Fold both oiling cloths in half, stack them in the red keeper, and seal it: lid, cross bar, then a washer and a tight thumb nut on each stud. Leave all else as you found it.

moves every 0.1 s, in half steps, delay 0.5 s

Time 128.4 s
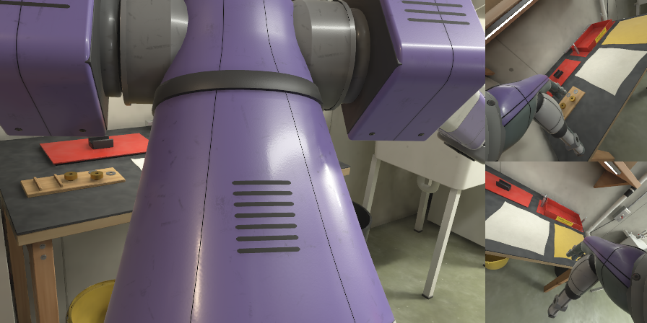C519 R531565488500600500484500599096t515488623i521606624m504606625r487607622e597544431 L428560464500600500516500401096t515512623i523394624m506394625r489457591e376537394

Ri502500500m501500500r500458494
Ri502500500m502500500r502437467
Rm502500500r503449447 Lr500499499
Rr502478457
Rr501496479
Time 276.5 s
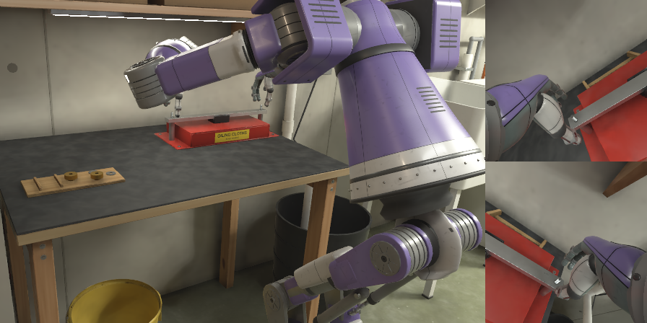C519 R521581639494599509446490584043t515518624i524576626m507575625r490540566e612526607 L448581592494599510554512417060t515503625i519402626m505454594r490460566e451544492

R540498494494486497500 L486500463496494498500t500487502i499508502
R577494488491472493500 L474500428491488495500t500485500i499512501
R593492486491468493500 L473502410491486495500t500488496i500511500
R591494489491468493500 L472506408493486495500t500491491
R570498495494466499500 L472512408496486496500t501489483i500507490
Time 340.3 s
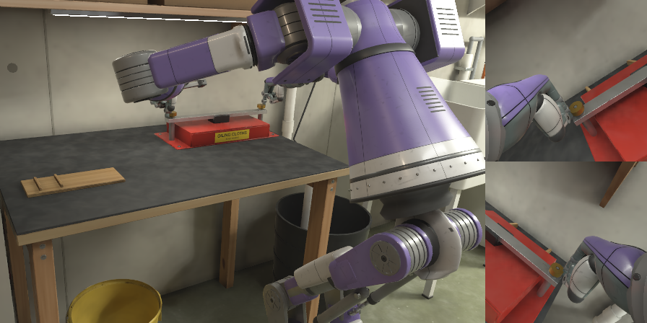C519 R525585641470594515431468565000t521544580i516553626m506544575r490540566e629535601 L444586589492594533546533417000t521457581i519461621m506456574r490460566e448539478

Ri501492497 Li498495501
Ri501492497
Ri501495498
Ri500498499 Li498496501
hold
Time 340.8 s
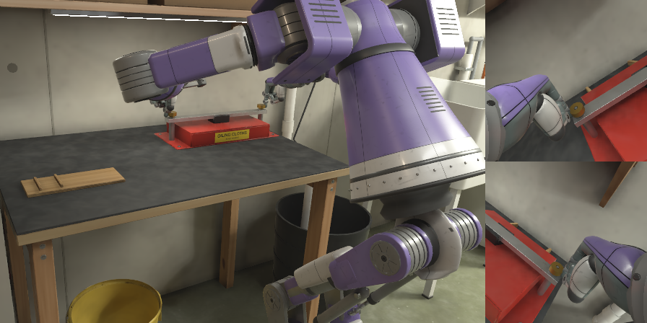C519 R526585641470594515431468565000t521544580i517549625m506544575r490540566e629535601 L443586590492594533546533417000t521456580i518456623m506456574r490460566e448539479

Ri500501501 Li498495501
R497500490i500502501 L503500510
R496500482i499503501 L504500516i498495501
R492498479i500500499 L506500519i498495501
R486498477 L510500519i498494501
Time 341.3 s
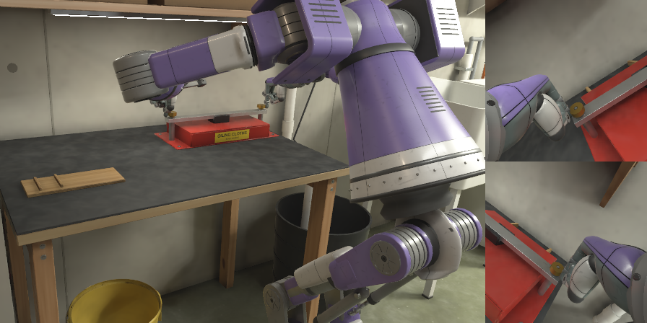C519 R526585641470594515431468565000t521544580i518542622m506544575r490540566e629535601 L443586590492594533546533417000t521456580i518455624m506456574r490460566e448539479

R482498480i499505501 L516500516i498494501
R480498486i499507502 L517500512i498495501
R479498492 L519500508
R478498498i499508503e481498508 L521502506
R478498504i498509503 L520502498i499499500
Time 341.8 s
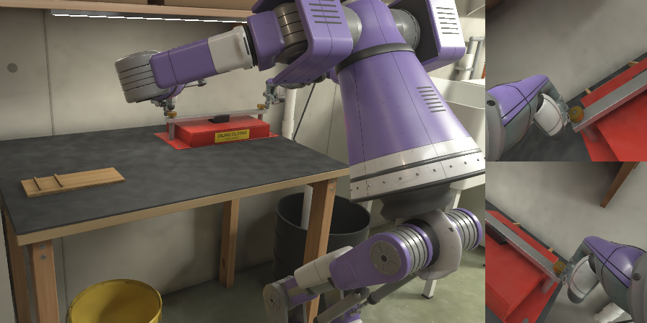C519 R526586638471594515431468565000t521543581i518542622m506544575r490540566e630536600 L444586593492594533546533417000t521456580i517452624m506456574r490460566e448540481

R479500510i498510504 L517502494e498496496
R484500518i498512504 L515502490i499501499
R488498523i498511504 L512502485i499503499
R495498525i498509503 L508502479
R501498526i499507502 L502502476
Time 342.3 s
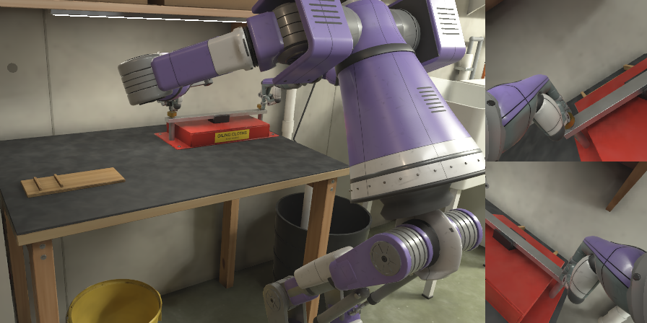C519 R521586635470594514431468565000t520542581i519540622m506544575r490540566e627537601 L448586595492594533546533417000t521456580i516448626m506456574r490460566e449542484

R506500521i499503501 L493502475i501509497
R510500517i499504501 L483502474i501510497
R512500515i499502500 L473502473498496500500i501507498
R511500511 L467502477i500502499
R513500507i500498499 L471502489i500501500
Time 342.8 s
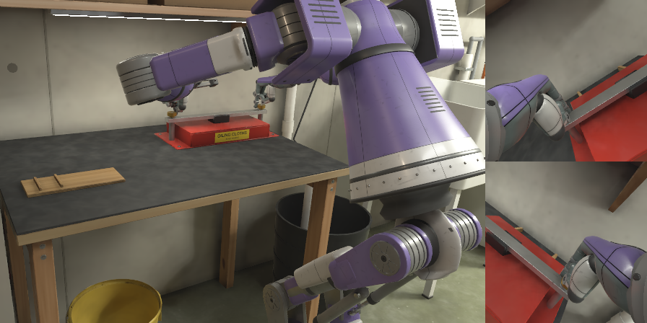C519 R517586639470594514431468565000t521544580i517551625m506544575r490540566e623537603 L452586593493594534545533417000t521456580i516444627m506456574r490460566e449541483

R519500504 L478502498i499498501
R520500498i500498499 L478502502
R517502492i500497499 L479500506i498493503
R513502489 L481500512i498491503
R510500483i501496499 L488500517i497490504
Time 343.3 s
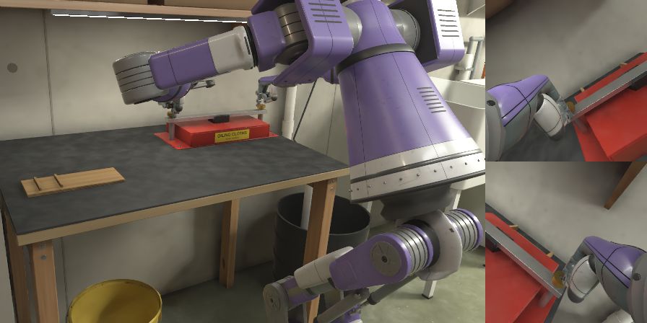C519 R520586642470594514431468565000t521544580i517551625m506544575r490540566e624536603 L449586587493594533546533417000t521456580i519459622m506456574r490460566e448540478

R506500479 L494498521i497490503
R502500476i501495498 L500498524i497490503
R502498476 L506498523i497491503
R507496475i501493498 L510500517i498494502
R506484479i501491497 L513500513i498497501
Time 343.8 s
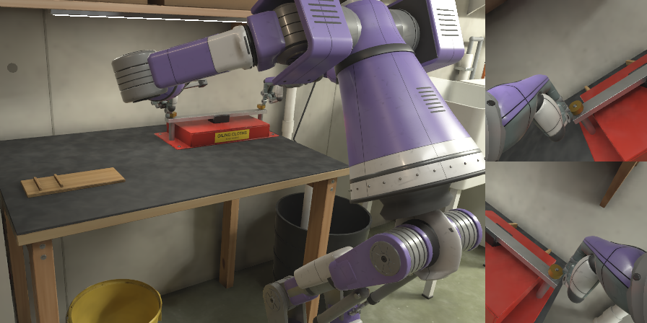C519 R525585642470594515431468565000t521544580i517551625m506544575r490540566e628535601 L444586588493594533546532417000t521457581i518458622m506456574r490460566e448539478

R501472490 L511500511i500503499
R495466513 L510498515i501505499
R487468526i500499500e485476512 L506494519
R488478521 L500484516
R495492509i500501500 L496474504
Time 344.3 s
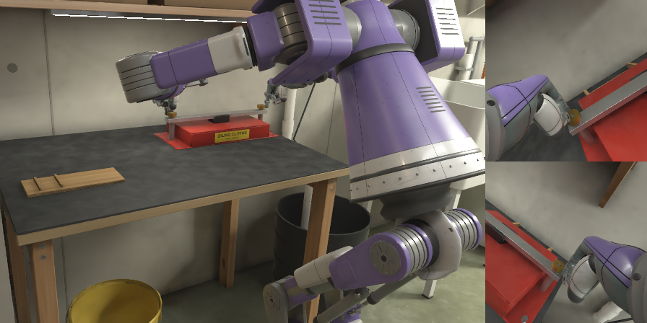C519 R528585638470594515431468565000t521544580i517552626m506544575r490540566e632535600 L445586594493594533546533417000t521456580i516447626m506456574r490460566e448540483

Ri500502501 L489468475
L482468448
L483478453
L494492481
hold
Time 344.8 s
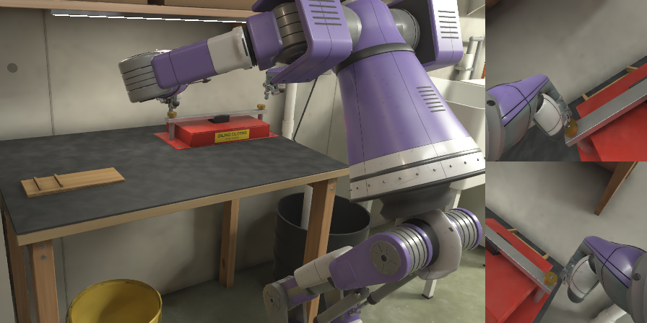C519 R526578641470594514431468565000t521544580i518546624m506544575r490540566e630531602 L446583598493594533546533417000t521456580i518453624m506456574r490460566e449541486

hold
hold
hold
hold
L502500502
